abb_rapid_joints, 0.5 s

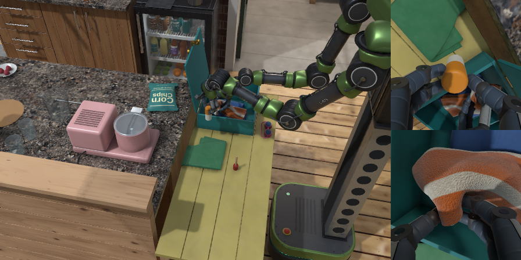R joints -6 6 86 13 -39 159, 617 -153 100, 24 0 -97, -91 -34 -22, 6, tips 0 -16 145, 12 8 146, -12 5 147. L joints -20 28 77 16 -67 156, 654 -12 214, 0 0 -100, 74 -67 0, 24, tips 0 21 145, 12 -21 147, -12 -19 146. Torso joints 760. Base. Camera 441 1347 1472, 14 -68 -72, -98 -20 -1
T_ROB_R: MoveAbsJ [-6.0,5.8,85.5,12.5,-39.2,158.5], vmax, fine, tool0;
T_ROB_R: g_MoveTo 5.8;
T_ROB_R: Set_thumb [0.0,-16.2,145.1];
T_ROB_R: Set_index [11.5,8.4,145.8];
T_ROB_R: Set_middle [-11.5,5.0,146.5];
T_ROB_L: MoveAbsJ [-19.6,27.9,76.9,15.6,-67.5,156.4], vmax, fine, tool0;
T_ROB_L: g_MoveTo 24.0;
T_ROB_L: Set_thumb [0.0,21.0,145.1];
T_ROB_L: Set_index [11.5,-21.1,146.5];
T_ROB_L: Set_middle [-11.5,-19.3,145.8];
Set_torso [759.9];
Set_base [0.0,0.0,0.0];

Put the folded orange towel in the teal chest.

T_ROB_R: MoveAbsJ [-6.9,1.5,84.5,15.9,-23.6,152.9], vmax, fine, tool0;
T_ROB_R: g_MoveTo 0.3;
T_ROB_R: Set_thumb [0.0,13.0,129.3];
T_ROB_R: Set_index [11.5,-11.9,135.0];
T_ROB_R: Set_middle [-11.5,-17.7,133.9];
T_ROB_L: MoveAbsJ [-19.5,27.9,76.8,15.7,-67.4,156.4], vmax, fine, tool0;
T_ROB_L: g_MoveTo 9.6;
T_ROB_L: Set_thumb [0.0,9.1,141.3];
T_ROB_L: Set_index [11.5,-9.1,142.7];
T_ROB_L: Set_middle [-11.5,-12.0,143.7];
Set_base [0.0,-0.1,0.0];
